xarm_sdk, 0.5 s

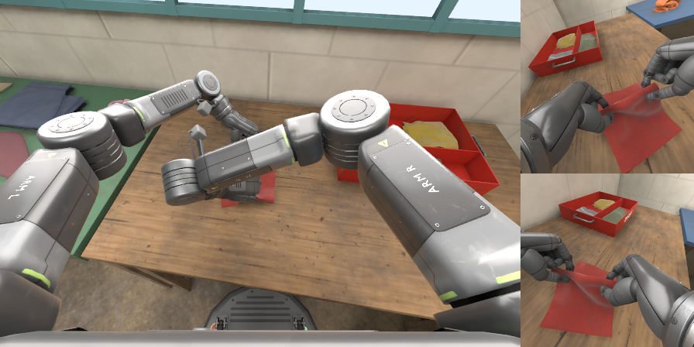R 414 40 876, 49 1 -87, 3 -100 0, 0, tips 16 41 122, 16 56 124, 7 45 62, -10 43 56, -22 42 51. L 509 44 865, -40 -1 -92, -2 100 0, 0, tips 15 -40 123, 16 -55 124, 7 -45 63, -10 -43 56, -22 -42 51. Base. Head 0 52. Camera 89 2 1369, 58 0 -82, 0 -100 0
right.set_servo_cartesian([414.3, 40.2, 876.0, 179.9, -29.3, 1.6])
right.set_gripper_position(0)
right.move_thumb(16.3, 41.2, 122.2)
right.move_index(16.3, 56.1, 123.9)
right.move_middle(6.9, 44.9, 62.3)
right.move_ring(-10.1, 43.3, 55.7)
right.move_little(-21.8, 41.6, 51.1)
left.set_servo_cartesian([508.7, 43.9, 864.7, -179.9, -23.3, -178.7])
left.set_gripper_position(0)
left.move_thumb(15.5, -39.7, 122.7)
left.move_index(16.4, -55.0, 123.9)
left.move_middle(6.7, -44.6, 62.8)
left.move_ring(-9.9, -43.1, 55.9)
left.move_little(-21.8, -41.7, 51.0)
base.move(0.0, 0.0, 0.0)
head.move(0.1, 52.0)

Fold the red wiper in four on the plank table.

right.set_servo_cartesian([413.2, 34.5, 921.2, 179.8, -29.9, 8.0])
right.set_gripper_position(5)
right.move_thumb(17.1, 56.0, 116.2)
right.move_index(19.2, 40.0, 116.9)
right.move_middle(6.8, 45.0, 62.3)
right.move_ring(-10.1, 42.8, 55.8)
right.move_little(-21.5, 41.5, 51.1)
left.set_servo_cartesian([508.6, 49.2, 922.9, -179.7, -22.2, -172.0])
left.set_gripper_position(1)
left.move_thumb(17.1, -56.6, 115.8)
left.move_index(19.9, -39.1, 116.9)
left.move_middle(6.7, -44.4, 63.5)
left.move_ring(-10.0, -43.4, 55.6)
left.move_little(-21.2, -40.8, 51.7)
